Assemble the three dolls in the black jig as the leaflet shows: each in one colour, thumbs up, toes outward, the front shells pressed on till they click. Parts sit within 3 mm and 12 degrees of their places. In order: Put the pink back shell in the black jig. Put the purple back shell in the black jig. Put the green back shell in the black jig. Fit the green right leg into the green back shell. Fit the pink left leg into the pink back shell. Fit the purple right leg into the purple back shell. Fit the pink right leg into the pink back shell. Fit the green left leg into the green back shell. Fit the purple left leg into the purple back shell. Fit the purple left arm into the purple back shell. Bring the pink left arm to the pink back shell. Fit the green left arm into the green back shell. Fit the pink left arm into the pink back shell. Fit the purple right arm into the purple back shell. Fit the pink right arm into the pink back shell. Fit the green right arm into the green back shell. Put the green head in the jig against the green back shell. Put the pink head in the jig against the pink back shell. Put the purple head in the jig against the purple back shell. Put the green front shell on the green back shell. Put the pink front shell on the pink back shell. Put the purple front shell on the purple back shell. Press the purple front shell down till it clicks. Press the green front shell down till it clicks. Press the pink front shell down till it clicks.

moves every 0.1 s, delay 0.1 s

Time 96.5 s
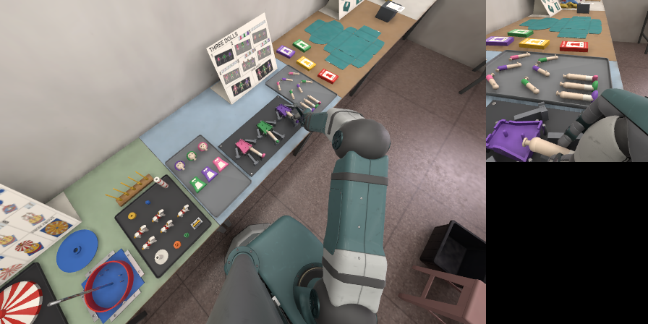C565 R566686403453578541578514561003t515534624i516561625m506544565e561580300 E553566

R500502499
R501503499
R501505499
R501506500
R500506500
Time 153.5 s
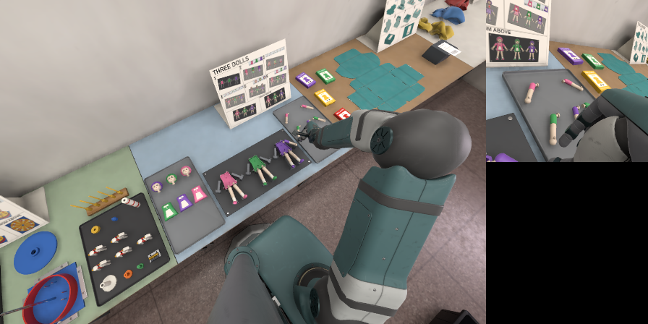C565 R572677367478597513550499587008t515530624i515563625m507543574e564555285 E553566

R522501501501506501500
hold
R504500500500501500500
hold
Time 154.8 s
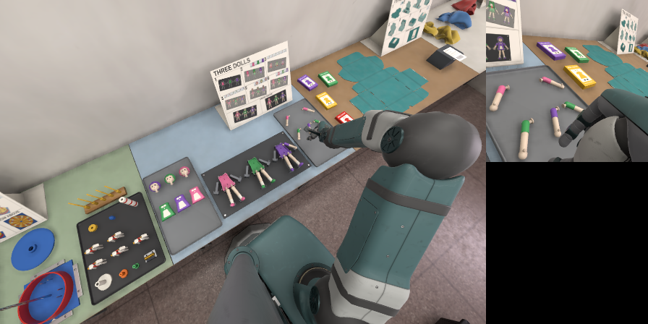C565 R580678368477596515557500582008t515530624i515563625m507543574e566556285 E553566

B559500517
B565501521
B568501524
R499500500 B570501524
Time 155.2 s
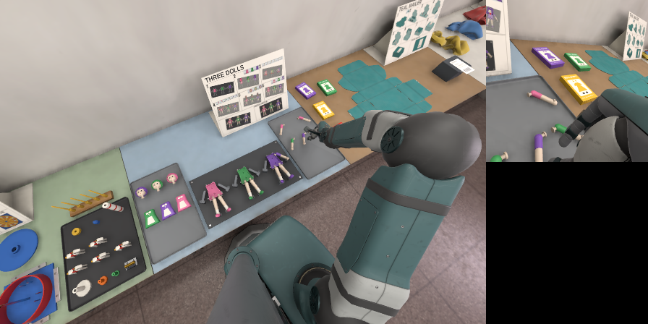C565 R580678368477596515557500582008t515530624i515563625m507543574e566556285 E553566

B568501523
B564501523
B558500521
B550500518
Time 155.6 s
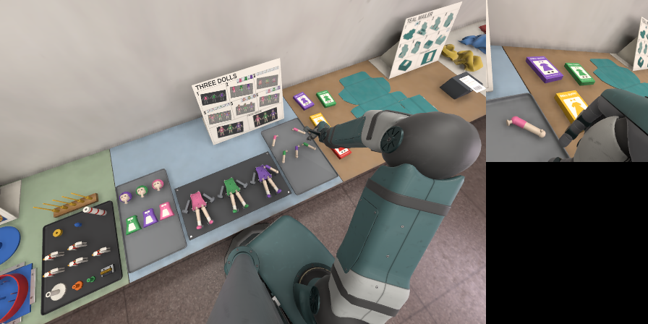C565 R580678367477596515556500583008t515530624i515563625m507543574e566556285 E553566

R500499499 B540500516
B528500512
B515500506
hold
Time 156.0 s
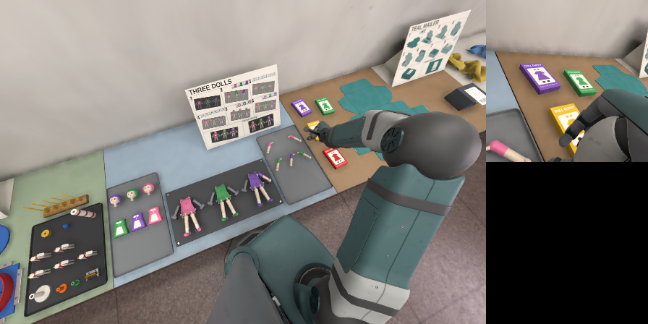C565 R580678367477596515556501583008t515530624i515563625m507543574e566556284 E553566

hold
hold
hold
hold
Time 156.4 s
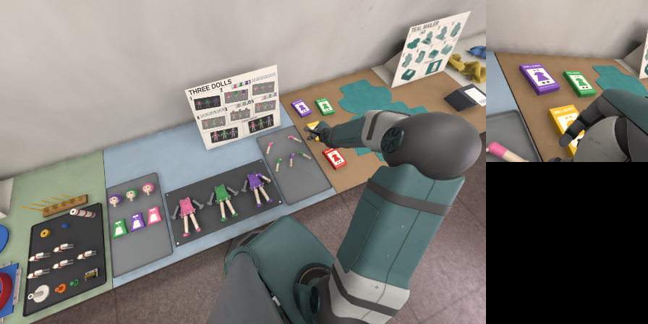C565 R580678368477596515557500582008t515530624i515563625m507543574e566556285 E553566

hold
R494504504500499500500t500498500i500502500 B500500500
R487510508501498501500
R479517513501497501500
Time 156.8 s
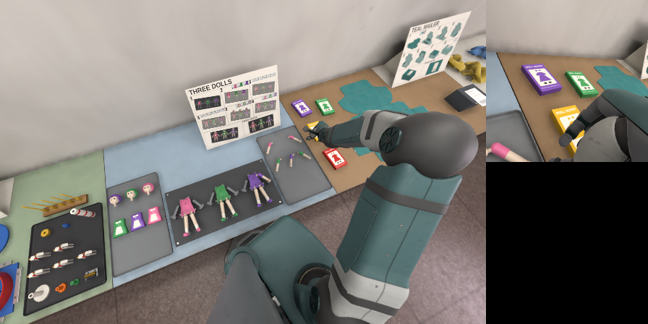C565 R577679369477596515555500583010t515529624i515564625m507543574e565557286 E553566

R475522515501496501500
R480524512501497501500
R487524507
R494522503
